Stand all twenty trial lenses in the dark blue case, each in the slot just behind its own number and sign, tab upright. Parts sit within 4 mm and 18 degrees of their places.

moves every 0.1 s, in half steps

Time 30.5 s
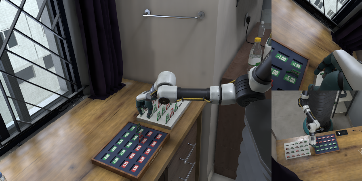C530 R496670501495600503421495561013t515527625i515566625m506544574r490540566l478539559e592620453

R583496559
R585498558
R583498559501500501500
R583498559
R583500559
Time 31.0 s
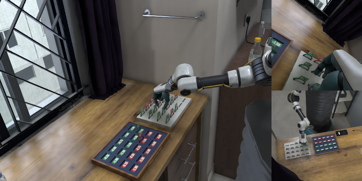C530 R517670516495600503421494561013t515527625i515566625m506544574r490540566l478539559e612609468

R583502559
R579508555
R564518544
R544524530
R521518513
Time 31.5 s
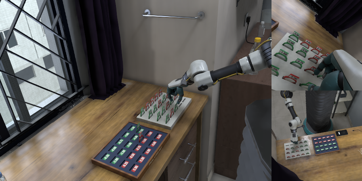C530 R534674529494600503421494561013t515527625i515566625m506544574r490540566l478539560e622597477

R507506502
R500498497
hold
hold
R499520499t500506500i500496500
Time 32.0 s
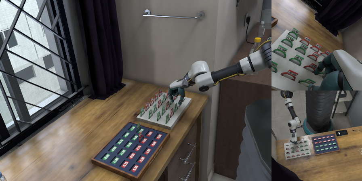C530 R535675529495600504421494561013t515527625i515566625m506544574r490540566l478539559e622597476

R499540499
R497538497i500496500
Rt500505500i500495500
Rt500505500
Rt500505500i501495500
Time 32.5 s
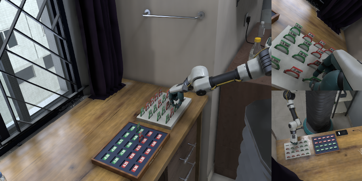C530 R535681529495600503421494561000t515536625i516559625m506544574r490540566l478539560e619603472

Rt500505500i501495500
R500496497t500505500i501495500
Rt500505500i500495500
Rt500502500i500497500
Rt501506498i501495498m500500499r500500499l501500499
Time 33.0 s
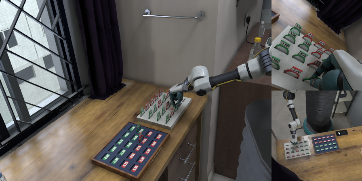C530 R535681529495600503421494561000t515540625i516555626m506544574r490540566l478539559e619603472

R500496497t501507497i501494497m500500497r500500497l501500497
R500484497t500509497i501492497
R500468497m500500497r500500497
R497444497m500500497r500500497l500500498
R496432493m500500497l500500498
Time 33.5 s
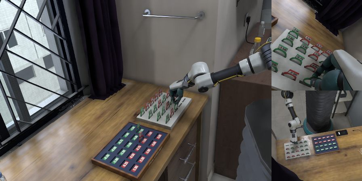C530 R535674529495600504421494561000t515541625i516555626m506544570r490540562l479539556e621599475

R482430481
R467442462t501508498m500500497r500501498l500501498
R447460440
R433476426
R425488417
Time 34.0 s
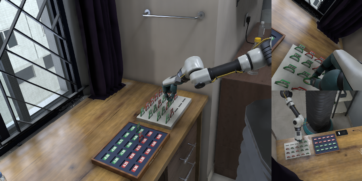C530 R524664518495600504421494562000t515541625i516555626m506544566r490541559l478541554e621596478

R421494415
R421498415
R421498415
R423496416
R423496416
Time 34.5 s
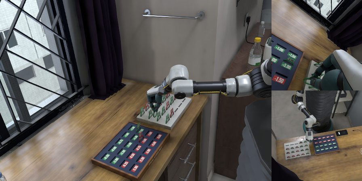C530 R507664499495600503421494561000t515541625i516555626m506544566r490541559l478541554e606617458

R425498417
R422498417
R423498418
R425498417
R425498417
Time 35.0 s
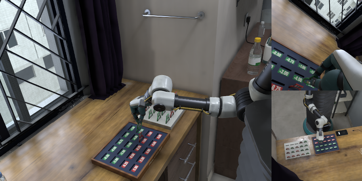C530 R486664478495600503421494561000t515541625i516555626m506544566r490541559l478541554e585625437

R423498416
R423496416
R425496417
R425500417
R428506420
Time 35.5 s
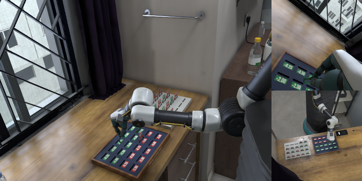C530 R467664458495600503421494561000t515541625i516555626m506544566r490541559l478541554e567623419

R440524430
R456540448
R476550468
R489542486
R497526494
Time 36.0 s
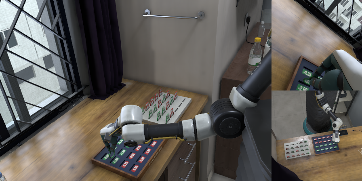C530 R459674448495600504421494561000t515541625i516555626m506544566r490541559l478541554e558618412

hold
hold
hold
hold
R501498499
R501500499
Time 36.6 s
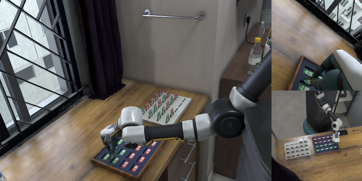C530 R459675448495600503421494561000t515541625i516555626m506544566r490541559l478541554e558618412

R501502499
R500504500
R500506500
R500508500
R499512499
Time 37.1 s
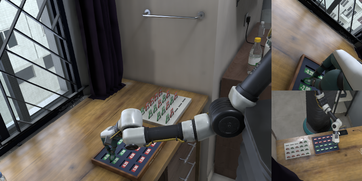C530 R459677449495600503421494561000t515541625i516555626m506544566r490541559l478541554e557618413

R501516499
R503516497
R503514497
hold
hold
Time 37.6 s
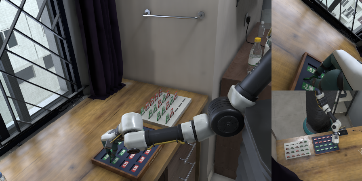C530 R459681449495600503421494561000t515541625i516555626m506544566r490541559l478541554e557617413

R501498499
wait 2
Rt501504499i501496499
Rt500501500i500499500
Rt500498500i500502500
Rt500496500i499504500
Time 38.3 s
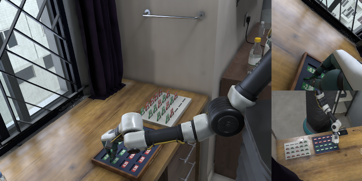C530 R459681449495600503421494561000t515540625i516556626m506544566r490541559l478541554e557617413

Rt500488499i499510499m500500502r500500502l500500501
Rt500487499i499512499r500500504l500500502
Rt500491499i499507499m500500502
Rm500500502r500500504l500500502
Ri500499500m500500502r500500502
Rm500500502r500500502l500500502
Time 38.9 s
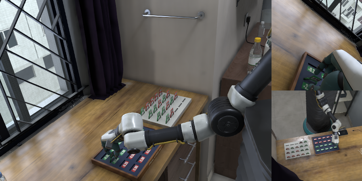C530 R459681449495600503421494561012t515528624i515566625m507544569r490540564l478540556e557617413

R501482499m500500502r500500502
R501456499m500500502l500500502
R513440507m500500502
R530444524m500500502
R554462546m500500502l501499501
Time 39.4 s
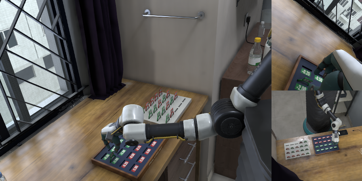C530 R461673451495600503421494561012t515527624i515566625m507544572r490540566l478540558e560619413

R569474564m500500502
R578486572
R581494572
R580498570
R580498570
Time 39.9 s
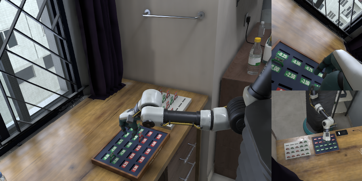C530 R479670468495600503421494561012t515527624i515566625m507543574r490540566l479539559e577626425

R580498573
R581498572
R583498573
R581498572
R580498573
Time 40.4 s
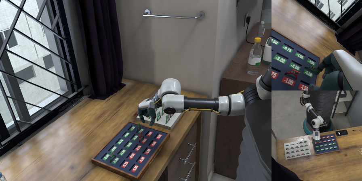C530 R499670486495600503421494561012t515527624i515566625m507543574r490540566l479539559e597625443

R578498572
R580500573
R580504573
R570512563
R551522545
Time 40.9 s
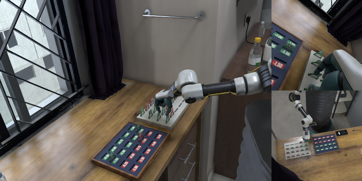C530 R518671503495600503421494561012t515527624i515566625m507543574r490540566l479539559e615613462

R529524525
R511514509
hold
R499496499
hold
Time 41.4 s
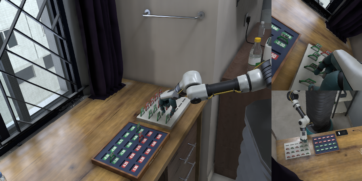C530 R521675507495600503421494561012t515527624i515566625m507543574r490540566l479539559e618611463

R500500500t500504500i500497500
R499520499
R497538500t500504500i500496500
R497534497t500503500i500496500
R499514499503500500500t500503500i500496500
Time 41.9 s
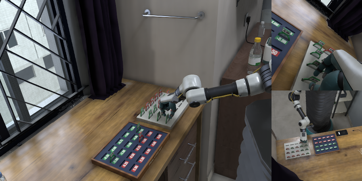C530 R521680507495600503421494561006t515532624i515562625m507543574r490540566l479539559e615614460

Rt500503500i500496500
Rt500503500i500496500
Rt500503500i500496500
Rt500504500i501496500
Rt500498500i501496500
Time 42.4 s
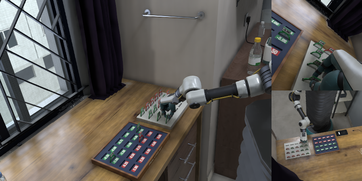C530 R521681507495600504421493561000t515536624i516556625m507543574r490540566l479539559e615614460

Ri501496500
Rt500499500i500496500
R499494499t500506499i500497499m500500499r500500499
R499484499t500504500i500498500m499500500r499500500
R499468499t500499500
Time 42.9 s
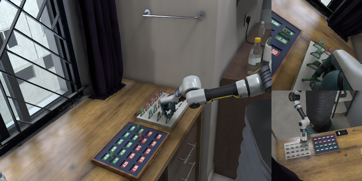C530 R521680507495600504421493561000t515537624i516552626m506544573r490540566l479539559e616614460

R499448496t500502499i501493498m500500499r500500499l500500499
R493432493t500504498i501492497m500500497r500500497l500500497
R479432484t501506499i501494498
R461440470m500500497r500500497
R436460453t501506499m500500497r500500497l501501498
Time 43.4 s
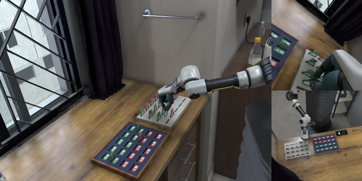C530 R518666505494600505421493561000t515536624i517551625m506544571r490540563l478540557e617610465

R418476439m500500497l501501498
R409490432m500500497r500501498l500501498
R407496431
R407498431
R409498432r500501498
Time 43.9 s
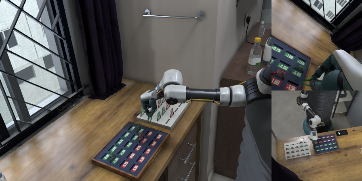C530 R497664489495600504421493561000t515536624i517551625m506544567r490541560l478541554e595623447

R409496432
R410498434
R409496432
R412496432
R410496431
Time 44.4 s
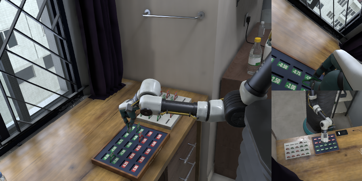C530 R475664473495600504421493561000t515536624i517551625m506544567r490542559l478541554e572623429

R412498432499500501500
R412500432
R414506435
R428524444
R445540456
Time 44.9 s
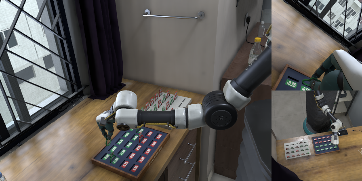C530 R453666458495600504421494561000t515536624i517551625m506544567r490542559l478541554e552614418

R470548474
R488542487
R499526496
hold
R501496499
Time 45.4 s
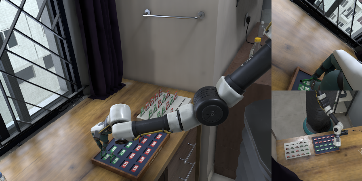C530 R449675454495600504421493561000t515536624i517551625m506544567r490542559l478541554e546610418

hold
hold
R501496501
R500496506
hold
R499498501
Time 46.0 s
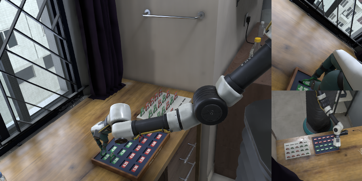C530 R449675455495600504421493561000t515536624i517551625m506544567r490542559l478541554e546609418

R500502500
R500504500
R500506500
R499506499
R499512499
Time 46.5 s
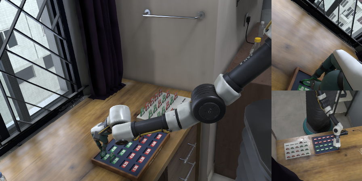C530 R448677456494600504421493561000t515536624i517551625m506544567r490542559l478541554e545608419

R503516497
R503516497
R503514497
hold
hold
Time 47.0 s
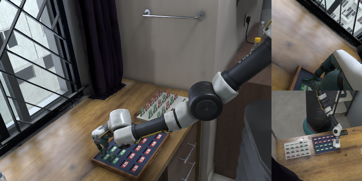C530 R448681456494600504421493561000t515536624i517551625m506544567r490542559l478541554e543606419

R503498497
hold
hold
Rt501503499i500498499
Rt500499500i500499500
Rt500498500i500502500
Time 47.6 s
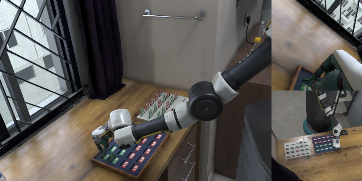C530 R448681456494600504421493561000t515536624i517552626m506544567r490542559l478541554e543606419

Rt500496500i500504500
Rt500490500i498515500m500500502r500500502l500500501
Rt500490500l500500502
Rt500496500m500500502l500500503
Rm500500502r500500502l500500502
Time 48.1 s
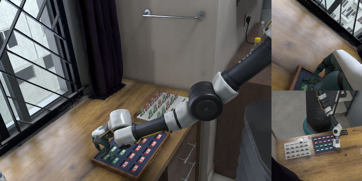C530 R448681456495600504421493561013t515527624i515566626m506544569r490542561l478541557e543606419

Ri500501500m500500502r500500502l500500502
Rm500500502
R501482499m500500502r500500502
R503456500m500500502r500500502
R512440510i500499500m500500502r500500502l501499501
R529444528m500500502
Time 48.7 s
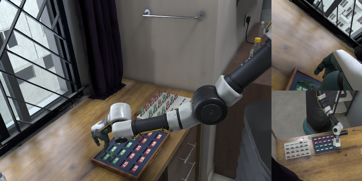C530 R449674457494600504421493561012t515528624i515566626m506543572r490541564l478540558e546609419

R551460551m500500502r500499501
R566476567r500499501l500499501
R575486580
R579494585
R579496585l501500500
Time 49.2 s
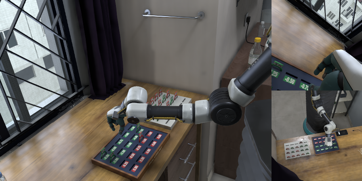C530 R466670475494600504421493561012t515528624i515566626m506543574r490540566l478539559e561619428

R580498582
R580496582
R580496582
R579498585
R578498583
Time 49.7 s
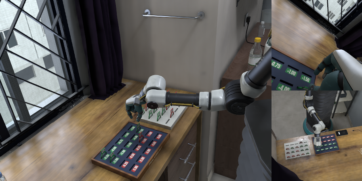C530 R485670495494600504421493561012t515528624i515566626m506543574r490540566l479539559e578621444

R578498583
R578496583
R578496583
R580498582
R578498580
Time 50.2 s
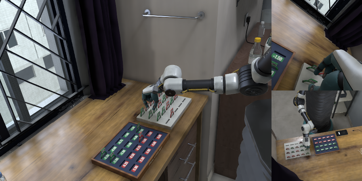C530 R504670516494600504421493561012t515528624i515566626m506543574r490540566l479539559e596615461

R578498583
R579496585
R578498583
R578500583
R578504583
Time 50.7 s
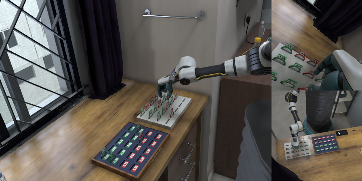C530 R523671537494600503421493561012t515528624i515566626m506543574r490540566l479539559e608603475

R569510570
R551520551
R529522528
hold
hold
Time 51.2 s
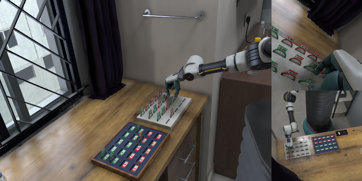C530 R532675547494600503421493561012t515528624i515566626m506543574r490540566l479539559e608599478

R499496496
hold
R500500497t500505500i500494500
R500518497501502499500
R500538497i500494500
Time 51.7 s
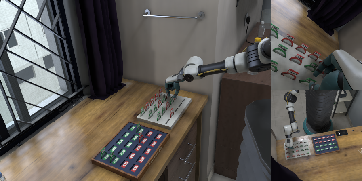C530 R532677547495600504422493562005t515532624i515561626m506543574r490540566l479539559e607600477

R499534496t500504500i501494500
Rt500504500i501494500
Rt500504500i501494500
R502496496t500504500i501494499
Rt500504500
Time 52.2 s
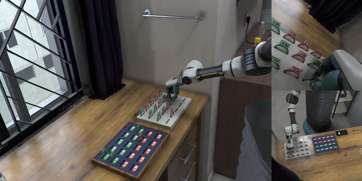C530 R532681547495600504422493562000t515537625i517553626m506543574r490540566l479539559e604603475

Rt500505500
Rt500503499i500496499
Rt501505498i501493498m500500497r500500497l500500498
hold
R500494497t500506498i501492498m500500497r500500497l500500497
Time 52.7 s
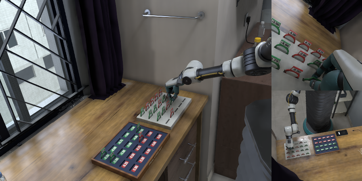C530 R532681546495600504422493562000t515538624i517552626m506543571r490540563l479539557e604603475

R500482497t500507498m500500497r500500497
R500466497m500500497l501501498
R500444494
R496432490t501507498m500500497r500501498l500501498
R484430480
